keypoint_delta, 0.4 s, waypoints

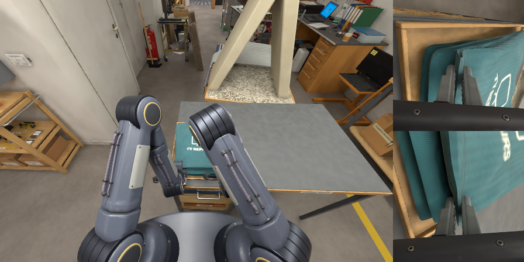R 129 723 361, 0 70 72, 0 -72 70, 8. L -89 723 361, 0 70 72, 0 -72 70, 8. Base. Head 0 50. Camera 1603, 0 77 64, 100 0 0

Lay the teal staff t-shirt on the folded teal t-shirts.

R500495503500510490500494506 L500495503500487514500517482 B500500500 E499500
